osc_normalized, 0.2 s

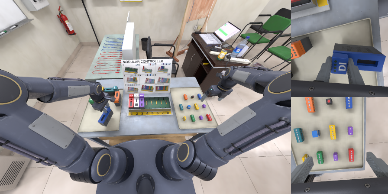R 400 -465 181, 0 0 -100, 0 -100 0, 110. L 378 252 135, 0 0 -100, -95 32 0, 29. Base. Head -2 54. Camera 45 -3 729, 58 -2 -81, -4 -100 0

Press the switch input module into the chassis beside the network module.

[0.000, 0.000, 0.000, 0.000, 0.000, 0.000, -1.00, 0.083, -0.174, 0.222, -0.001, -0.001, 0.069, 1.00, 0.000, 0.000, 0.000, 0.000, 0.000]
